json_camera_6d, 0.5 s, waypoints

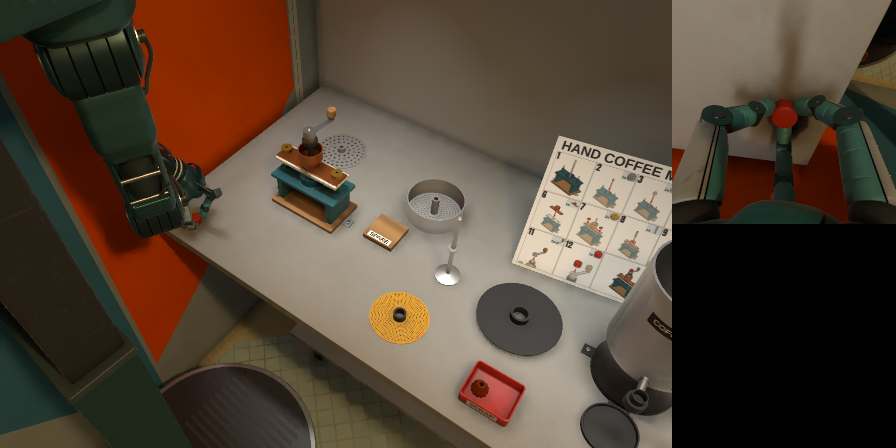R -346 -16 1363, 2 66 75, -82 44 -36, 22, tips 0 -20 152, 18 10 152, -16 9 153. Base. Camera 1774, -2 -66 -75
{"arm": {"position": [-0.346, -0.016, 1.363], "rotation": [0.566, 0.610, -0.554, -0.824, 0.438, -0.359], "gripper": 0.022, "thumb": [0.000, -0.020, 0.152], "index": [0.018, 0.010, 0.152], "middle": [-0.016, 0.009, 0.153]}, "base": [0.000, 0.000, 0.000]}

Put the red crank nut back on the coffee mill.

{"arm": {"position": [-0.330, -0.069, 1.308], "rotation": [0.536, 0.625, -0.568, -0.844, 0.418, -0.336], "gripper": 0.007, "thumb": [0.000, -0.009, 0.147], "index": [0.004, 0.002, 0.146], "middle": [-0.002, 0.001, 0.145]}, "base": [0.000, 0.000, 0.000]}
